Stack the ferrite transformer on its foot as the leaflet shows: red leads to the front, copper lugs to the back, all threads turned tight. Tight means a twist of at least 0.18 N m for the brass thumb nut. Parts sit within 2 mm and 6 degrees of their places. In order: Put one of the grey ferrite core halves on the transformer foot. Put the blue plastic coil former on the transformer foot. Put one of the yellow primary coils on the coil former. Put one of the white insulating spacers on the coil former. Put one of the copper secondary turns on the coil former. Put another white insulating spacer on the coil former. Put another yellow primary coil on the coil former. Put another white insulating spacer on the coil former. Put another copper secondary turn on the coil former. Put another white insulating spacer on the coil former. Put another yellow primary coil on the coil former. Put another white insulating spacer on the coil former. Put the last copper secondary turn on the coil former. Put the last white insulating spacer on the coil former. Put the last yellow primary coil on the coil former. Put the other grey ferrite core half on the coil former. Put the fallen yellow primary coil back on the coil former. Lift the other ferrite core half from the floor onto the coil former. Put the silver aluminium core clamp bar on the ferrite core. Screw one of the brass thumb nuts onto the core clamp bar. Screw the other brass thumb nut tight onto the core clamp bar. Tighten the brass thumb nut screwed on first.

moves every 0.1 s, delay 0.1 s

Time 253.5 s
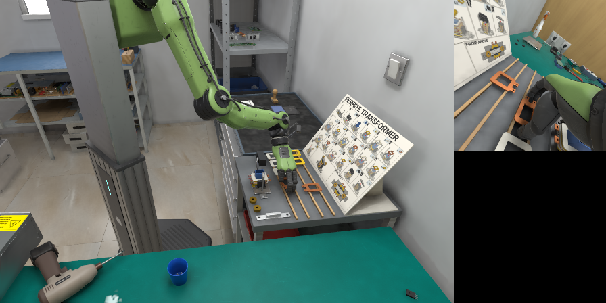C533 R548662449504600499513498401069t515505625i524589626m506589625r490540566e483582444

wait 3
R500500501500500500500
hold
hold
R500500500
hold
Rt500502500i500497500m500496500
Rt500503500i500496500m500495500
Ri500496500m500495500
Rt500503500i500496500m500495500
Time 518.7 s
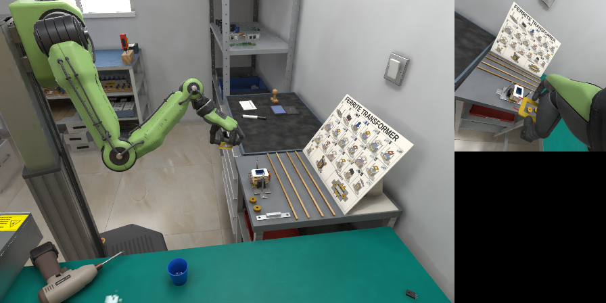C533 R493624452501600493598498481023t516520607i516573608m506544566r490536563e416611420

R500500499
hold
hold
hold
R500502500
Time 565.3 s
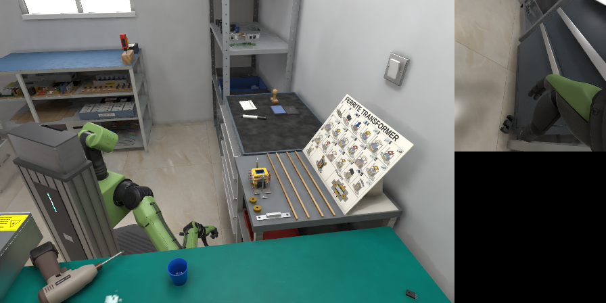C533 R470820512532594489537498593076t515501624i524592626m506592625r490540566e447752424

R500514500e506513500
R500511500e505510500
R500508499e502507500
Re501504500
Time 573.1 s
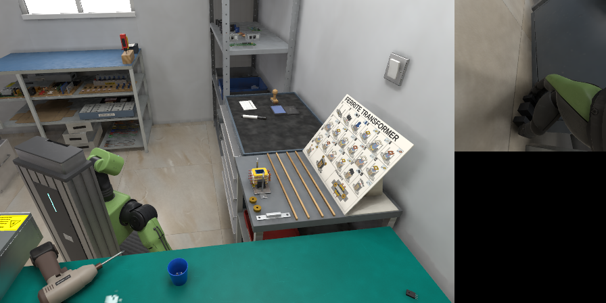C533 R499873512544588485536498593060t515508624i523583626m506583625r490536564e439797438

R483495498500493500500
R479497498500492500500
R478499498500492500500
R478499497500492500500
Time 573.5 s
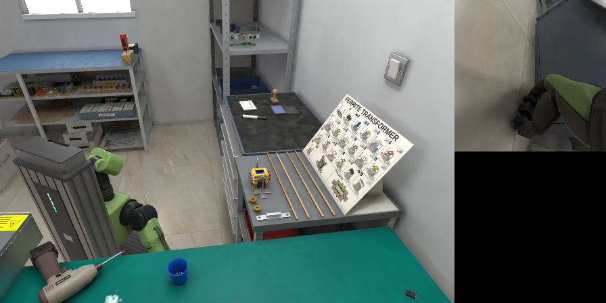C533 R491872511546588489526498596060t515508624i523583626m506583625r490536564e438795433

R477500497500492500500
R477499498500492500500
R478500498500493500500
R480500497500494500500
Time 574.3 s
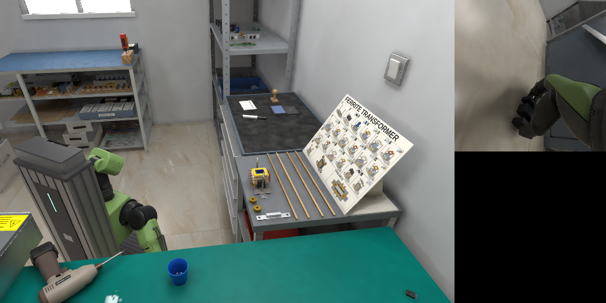C533 R477872510547588498509498600060t512508624i523582626m505583625r490536564e432794427

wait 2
R499504497t503518499i500491500m500491499r500499501
Rt501506500i500497500m500497500
Rt500499500i500501500m500501500r500500499
Rt500498500i500502500m500502500r500501499
Rt501497500i500503500m500503500
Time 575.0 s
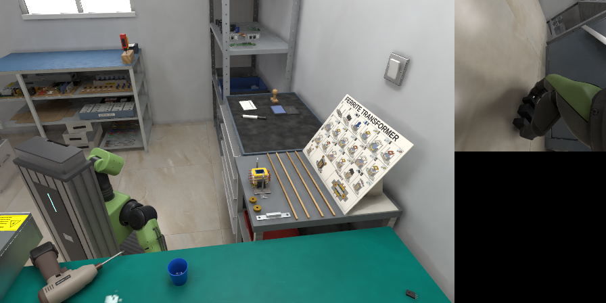C533 R476873510547588498509498600062t511507624i523584626m505584625r490535565e432794427

R500501499500500500500t501496500i500504500m500503500
Rt502495500i500508500m501508500r500502501
Rt502497500i501506500m501506500r500503502
Rt502498500r500503502
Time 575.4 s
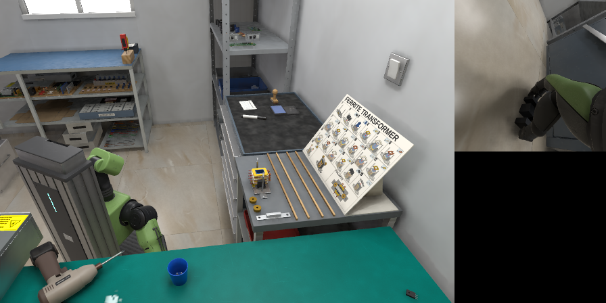C533 R476873510547588497509498600074t513502624i523591626m505591626r490537564e431794427

Rr500502501
R500498500t501500500
R499489500500500501500r500501500
R498480500
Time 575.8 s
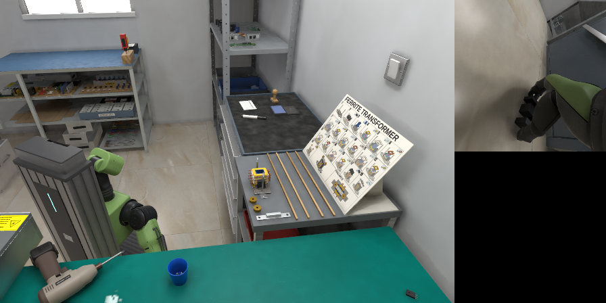C533 R476873510547588497509498600076t514501624i524592626m506593625r490539566e433793426

R496473499500500502500
R496471499500500503500
R496475499500500503500
R497482500500500503500
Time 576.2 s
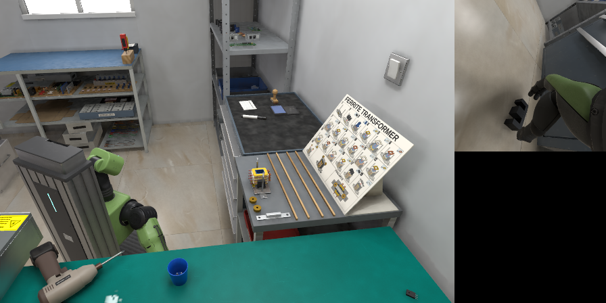C533 R474861510544590497509498600076t514501624i524592626m506593625r490540566e442782422

R499491500
R500497500
hold
hold
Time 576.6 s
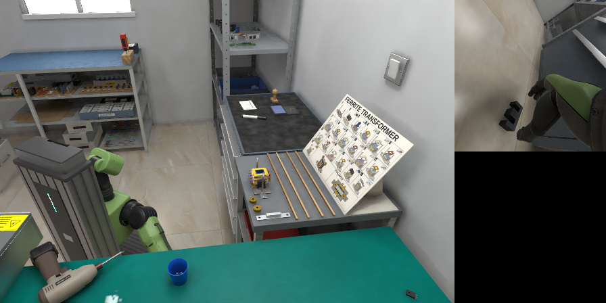C533 R474858510542591498509498600076t514501624i524592626m506593625r490540566e445779422

B500500502
B500500510
B500500525
B500500543
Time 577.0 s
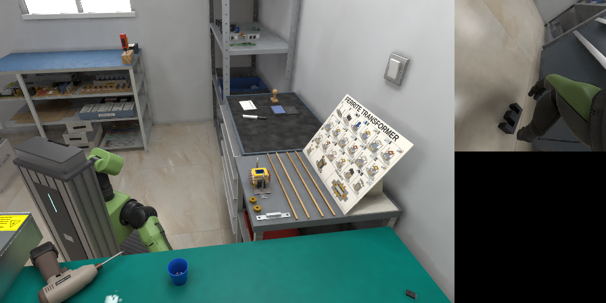C533 R473858514542591499506498600076t514501624i524592626m506593625r490540566e446779425

R499500501 B500500556
R499500501500499500500 B500500564
B500500566
R500500500500500500500 B500500562
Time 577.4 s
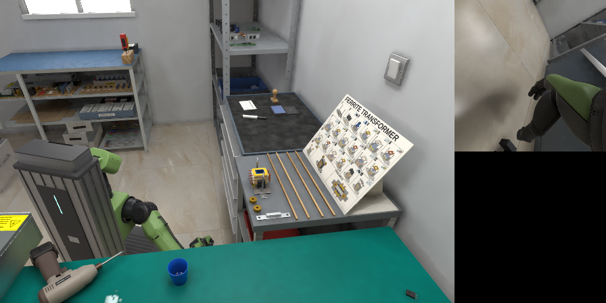C533 R464858535542591507487498599076t514501624i524592626m506593625r490540566e454780443

B500500552
B500500538
B500500521
R501500500
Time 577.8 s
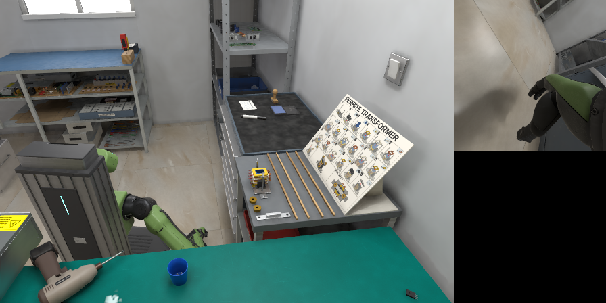C533 R456858548540591512475498597076t514501624i524592626m506593625r490540566e458780456

R501500499
hold
hold
hold
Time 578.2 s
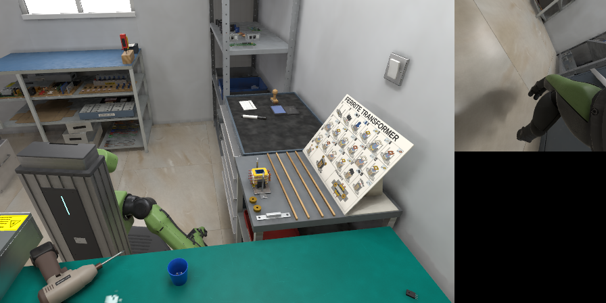C533 R456858548540591512475498597076t514501624i524592626m506593625r490540566e458779456

R503501492499501503500
R507503484498502506500
R509504480497502508500
R509503480496503510500
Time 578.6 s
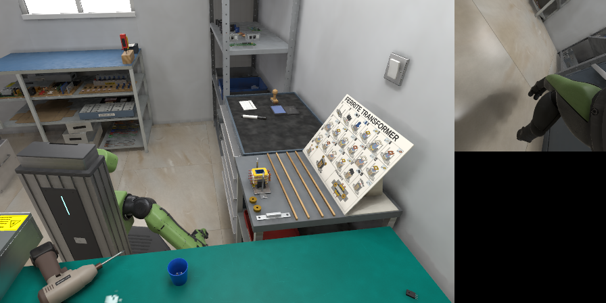C533 R459859542533594509478499597076t514501624i524592626m506593625r490540566e463772456

R509503480495504510500
R508503481495504511500
R508503481495505511500
R509503482494505512500
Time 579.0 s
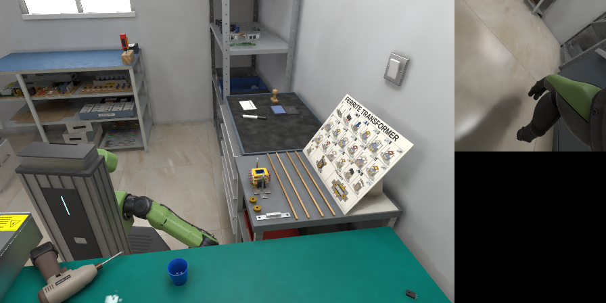C533 R462861534518598500484503599076t514501624i524592626m506593625r490540566e471759461

R509503483495504512500
R508503485496502513500
R507502487498501513500
R506502489500500512500
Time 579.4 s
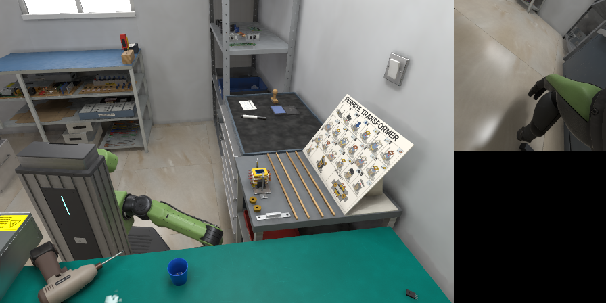C533 R464862527499600494487506599076t514501624i524592626m506593625r490540566e475752466

R506502489502501512500
R507503487503502512500
R509504482503505512500
R511505478503508511500
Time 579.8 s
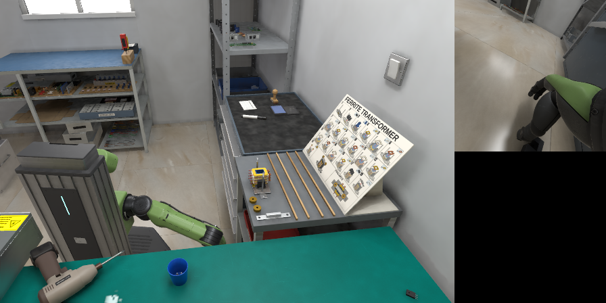C533 R467863521480598498490500599076t514501624i524592626m506593625r490540566e474754463

R514506475502510509500
R517506475500510507500
R515506481499508505500
R511504488500506502500
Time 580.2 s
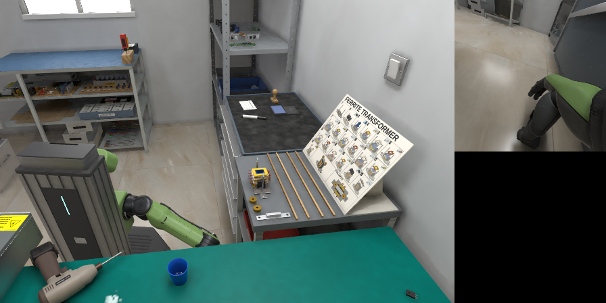C533 R473866511469595503504498600076t514501624i524592626m506593625r490540566e470758457

R507503494500504500500
R504501497500502500500
R502501499
hold
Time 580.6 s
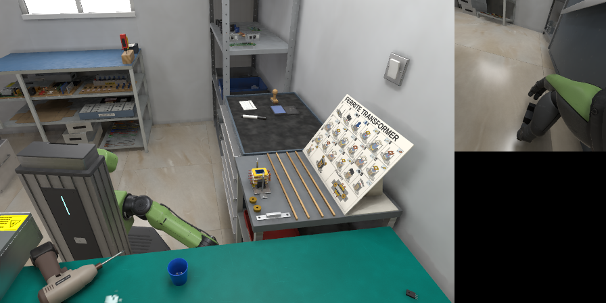C533 R475867509469595505508498600076t514501624i524592626m506593625r490540566e469759456

hold
R502504500500500497500
R505507500500500494500
R505508501499500493500
R505509501499500492500
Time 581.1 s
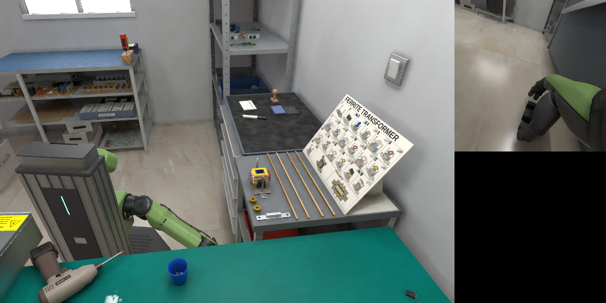C533 R476869509475597505508497600076t514501624i524592626m506593625r490540566e468761455

R503510501499500492500
R502510500499500492500
R502509500499500493500
R501507501499500494500
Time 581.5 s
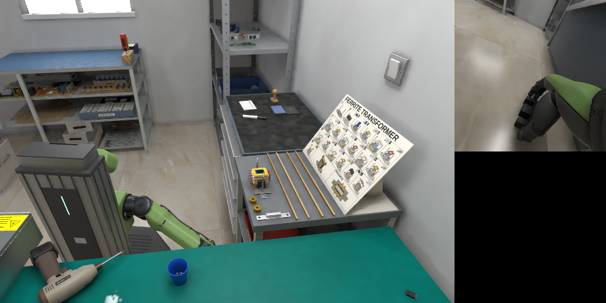C533 R478872510485599503508498600076t514501624i524592626m506593625r490540566e466763454

R500504500500500496500
R500501500
hold
hold
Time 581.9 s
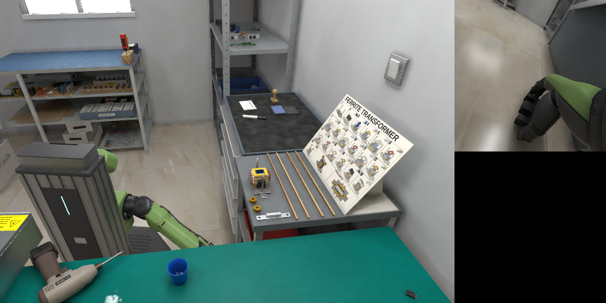C533 R478874510491600503507498600076t514501624i524592626m506593625r490540566e465765453

Rt501505500i500498500m501496500
Rt501506500i500497500m501495500
Rt500506500i500497500m500495500
Rt500505500i500497500m500495500
Rt500501500i500497500m500495500
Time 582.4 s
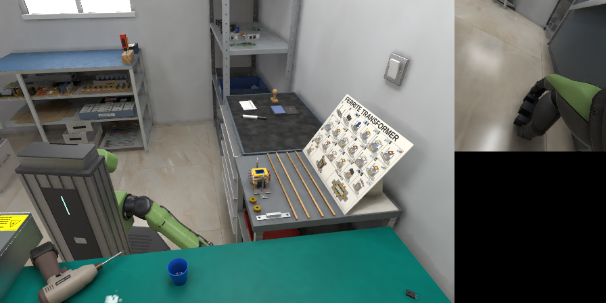C533 R478874510491600503507498600067t515507624i524589626m506587625r490540566e465765453

Ri500497500m500495500
Ri500497500m500500499
Ri500497500m500501500
Ri500496500
hold
Rt500508500i500498499m500497499
Rt501522498i499492499m500490498r500501498
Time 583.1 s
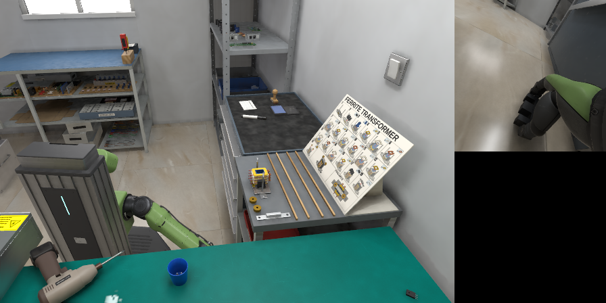C533 R478874510491600503507498600063t515507624i524584626m506585625r490540566e465765453

Rt502534495i499486499m499484497r500500497
Rt502535493i499483499m499483497r500500497
Rt502536492i499481498m499481496r500500497
Rm500481496r500500497
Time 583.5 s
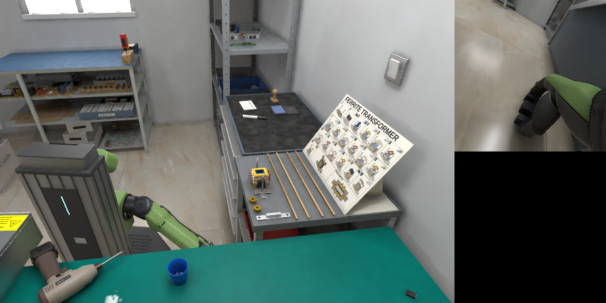C533 R478874510491600503507498600059t515510624i524584625m506584625r490540562e465765453

Rr500500497
Rr500500497
hold
Ri498481498r500501497
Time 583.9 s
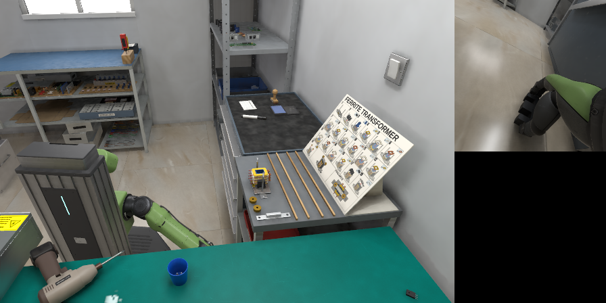C533 R478874510491600503507498600059t515511624i524584625m507584625r490540559e465765453

R500497500500500502500
R500495500500500504500
R500494500500500504500r499501499
R500493500501500505500
